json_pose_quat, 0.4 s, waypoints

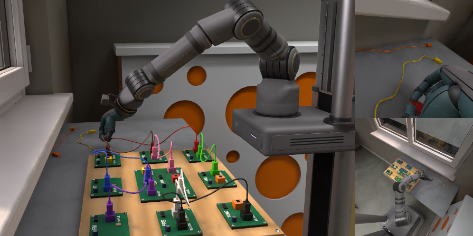R 602 41 823, 33 9 -94, 29 -96 1, 0, tips 15 30 90, 16 47 91, 6 37 53. Base. Camera 587 1147 1133, -17 -96 -22, -98 18 -1
{"arm": {"position": [0.602, 0.041, 0.823], "rotation": [0.023, -0.974, -0.145, -0.171], "gripper": 0.000, "thumb": [0.015, 0.030, 0.090], "index": [0.016, 0.047, 0.091], "middle": [0.006, 0.037, 0.053]}, "base": [0.000, 0.000, 0.000]}

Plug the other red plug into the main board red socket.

{"arm": {"position": [0.602, 0.041, 0.798], "thumb": [0.015, 0.033, 0.089], "index": [0.017, 0.043, 0.090]}}
